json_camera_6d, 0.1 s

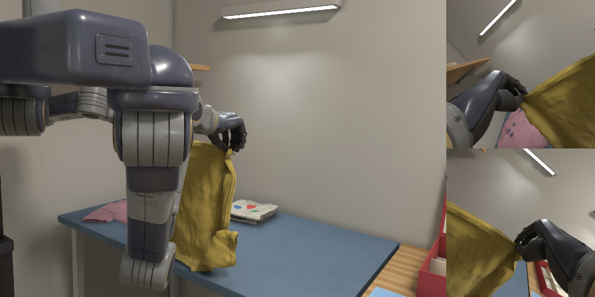R 8 -2 952, 24 73 64, 46 -66 59, 0, tips 18 46 121, 24 58 126, 4 54 125, -13 49 121, -28 51 109. L -172 -28 1068, 34 75 57, -46 66 -59, 0, tips 14 -51 120, 26 -54 125, 2 -57 127, -13 -49 122, -28 -50 109. Base. Camera 484, 4 -99 -16
{"right": {"position": [0.008, -0.002, 0.952], "rotation": [-0.853, -0.157, 0.498, 0.465, -0.662, 0.588], "gripper": 0.000, "thumb": [0.018, 0.046, 0.121], "index": [0.024, 0.058, 0.126], "middle": [0.004, 0.054, 0.125], "ring": [-0.013, 0.049, 0.121], "little": [-0.028, 0.051, 0.109]}, "left": {"position": [-0.172, -0.028, 1.068], "rotation": [0.819, 0.068, -0.569, -0.464, 0.661, -0.589], "gripper": 0.000, "thumb": [0.014, -0.051, 0.120], "index": [0.026, -0.054, 0.125], "middle": [0.002, -0.057, 0.127], "ring": [-0.013, -0.049, 0.122], "little": [-0.028, -0.050, 0.109]}, "base": [0.000, 0.000, 0.000]}

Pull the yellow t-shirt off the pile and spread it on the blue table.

{"right": {"position": [0.011, -0.030, 0.951], "rotation": [-0.853, -0.157, 0.497, 0.461, -0.672, 0.580], "gripper": 0.000, "thumb": [0.020, 0.072, 0.107], "index": [0.020, 0.036, 0.117], "middle": [0.005, 0.045, 0.120], "ring": [-0.013, 0.049, 0.121], "little": [-0.028, 0.051, 0.109]}, "left": {"position": [-0.169, -0.055, 1.067], "rotation": [0.819, 0.068, -0.570, -0.459, 0.673, -0.580], "gripper": 0.000, "thumb": [0.019, -0.074, 0.107], "index": [0.020, -0.036, 0.117], "middle": [0.004, -0.044, 0.120], "ring": [-0.013, -0.050, 0.122], "little": [-0.027, -0.050, 0.109]}, "base": [0.000, 0.000, 0.000]}
